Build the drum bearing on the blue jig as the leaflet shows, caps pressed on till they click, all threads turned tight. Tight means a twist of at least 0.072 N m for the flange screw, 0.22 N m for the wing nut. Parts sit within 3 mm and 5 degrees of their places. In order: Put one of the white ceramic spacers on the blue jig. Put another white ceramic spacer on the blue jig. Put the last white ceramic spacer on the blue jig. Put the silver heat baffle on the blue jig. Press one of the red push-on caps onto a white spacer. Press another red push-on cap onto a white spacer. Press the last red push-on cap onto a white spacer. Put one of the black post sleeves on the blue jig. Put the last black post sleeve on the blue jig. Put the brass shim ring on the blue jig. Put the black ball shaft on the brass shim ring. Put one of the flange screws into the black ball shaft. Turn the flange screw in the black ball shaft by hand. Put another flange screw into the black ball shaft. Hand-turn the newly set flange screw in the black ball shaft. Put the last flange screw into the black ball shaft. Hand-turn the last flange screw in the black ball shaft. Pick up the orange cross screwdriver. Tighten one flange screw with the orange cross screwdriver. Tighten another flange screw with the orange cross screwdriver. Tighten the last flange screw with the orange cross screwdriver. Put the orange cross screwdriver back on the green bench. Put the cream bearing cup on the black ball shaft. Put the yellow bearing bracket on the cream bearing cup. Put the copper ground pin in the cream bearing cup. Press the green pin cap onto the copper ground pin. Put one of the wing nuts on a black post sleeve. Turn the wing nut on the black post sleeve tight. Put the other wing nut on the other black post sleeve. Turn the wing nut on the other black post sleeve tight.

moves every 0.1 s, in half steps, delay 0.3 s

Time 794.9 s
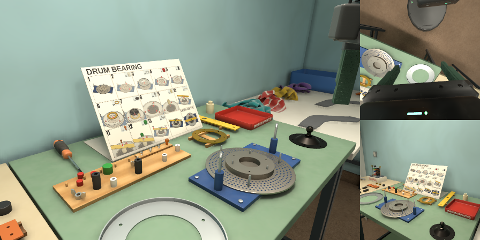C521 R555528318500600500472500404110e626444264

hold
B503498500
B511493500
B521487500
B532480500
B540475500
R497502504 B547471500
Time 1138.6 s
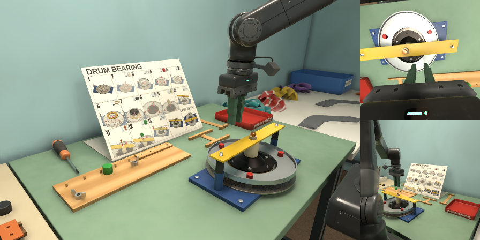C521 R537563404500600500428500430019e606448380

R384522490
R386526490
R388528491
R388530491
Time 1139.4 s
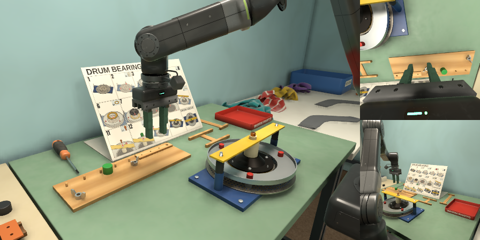C521 R485572400501600500428501430036e565471380

R424546494
R454540495
R480530498
R494520501
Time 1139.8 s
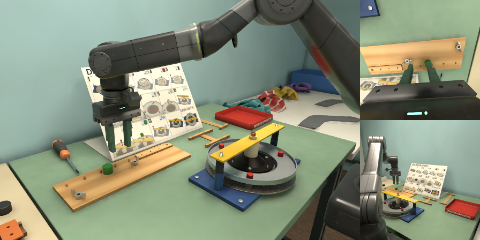C521 R462582398501600500428501430036e547492379

R500514500
hold
hold
hold
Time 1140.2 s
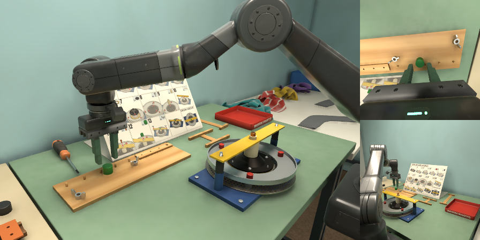C521 R455589398501600500428501430036e541501379

hold
hold
R504496501
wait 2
R504498501
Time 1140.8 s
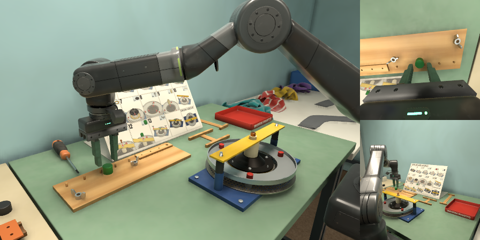C521 R455590397500600500428500430036e541501379

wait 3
R504510499
R504520499
R504522501
R502518500500500500464
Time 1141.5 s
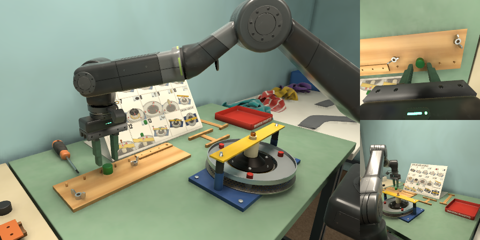C521 R455590398500600500428500430036e541501379

R502510500
hold
hold
R506494499
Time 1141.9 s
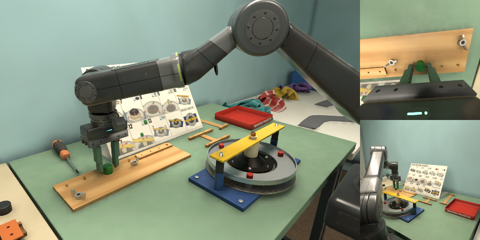C521 R455595398500600500428500430036e540503379

R520476502
R540454504
R574440506
R602440507
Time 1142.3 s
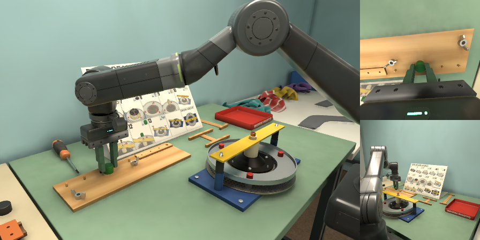C521 R456595398500600500428500430025e540503379

R618444510
R622450511
R622456509
R624458510
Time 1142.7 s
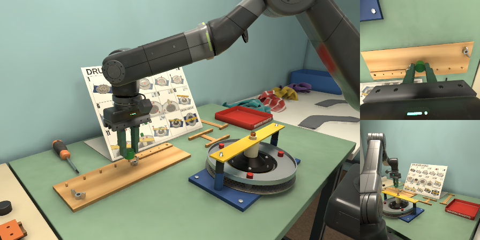C521 R473583399500600500428500430025e552485380

R624460512
R626462512
R626466510
R626468510
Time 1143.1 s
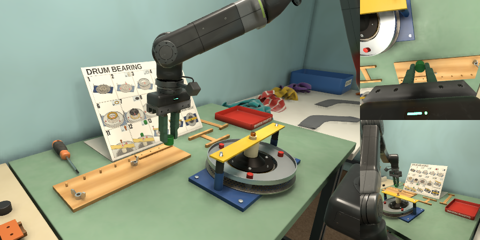C521 R500573401500600500428500430025e572465380

R628470512
R626474512
R616480510
R602488509
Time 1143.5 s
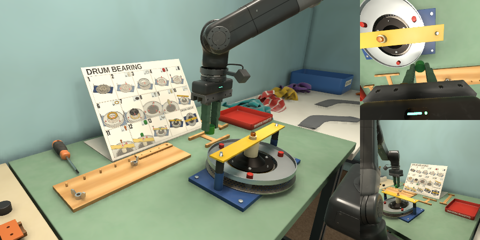C521 R527566403500600500428500430025e594453380

R572500506
R544510504
R520514502
R506514501
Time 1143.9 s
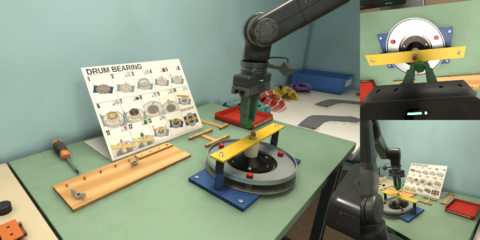C521 R551563405500600500428500430025e616446379

hold
R500502500
hold
hold
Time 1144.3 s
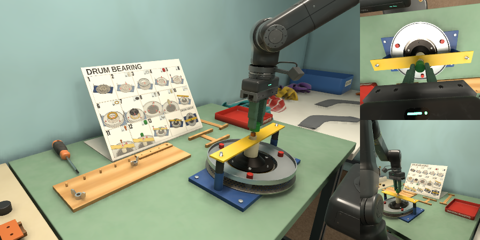C521 R555566406500600500428500430025e618445379

hold
hold
R500500500
hold
R500500500
R500500500
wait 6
R502502502
R502506502
R500508500
R500510500
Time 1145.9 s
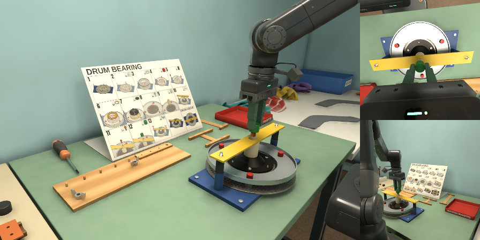C521 R554566406500600500428500430025e618446379

R502510500
R502510500
R500508500
R500508500
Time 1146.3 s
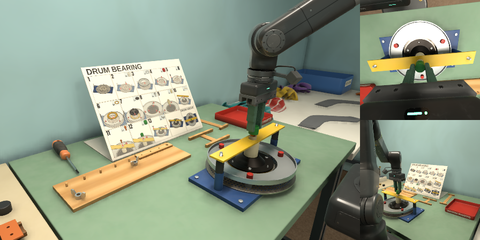C521 R554568406500600500428500430025e616446380

R502510500
R502512500
R500514500
R500510500
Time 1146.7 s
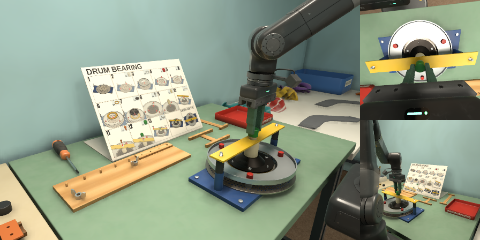C521 R554570406500600500428500430025e615446380

R500512500
R500512500
R500500500
hold
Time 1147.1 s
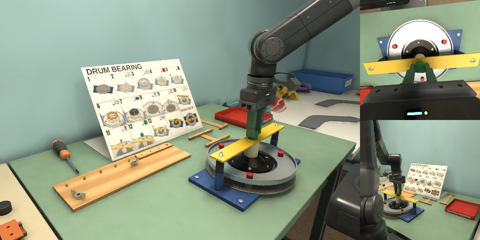C521 R554572406500600500428500430025e613447380

hold
hold
hold
hold
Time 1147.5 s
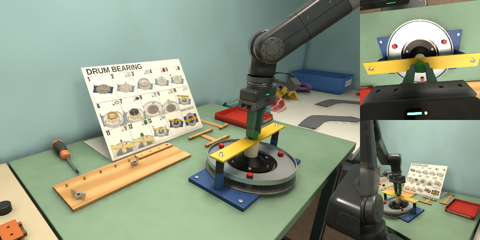C521 R554572406500600500428500430025e613447380

R502500500500500500510
R502500500500500502508
hold
R500500500500500500500
R500500500
hold
R502496500
R500480500
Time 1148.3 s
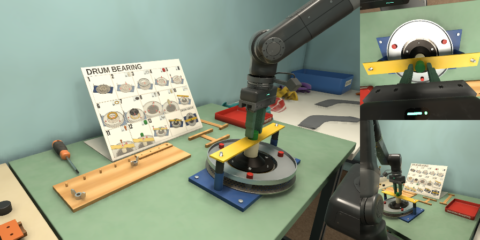C521 R554572406500600500428500430033e613447380

R494464501500502500500
R467464502500510500500
R436474502500520500492
R406490502500528500500
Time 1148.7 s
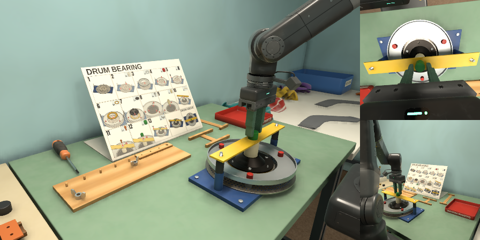C521 R554570406500600500428500430033e614446380

R389504503500532500500
R383514504500534500500
R383520504500536502500
R384524502500536502500
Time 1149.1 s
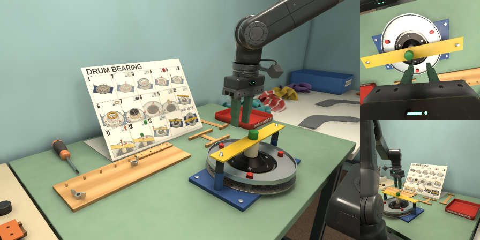C521 R541564406500600500419500441033e608448380

R385526502500534502500
R387530503500534502500
R389534503500534502500
R391540504500534502500
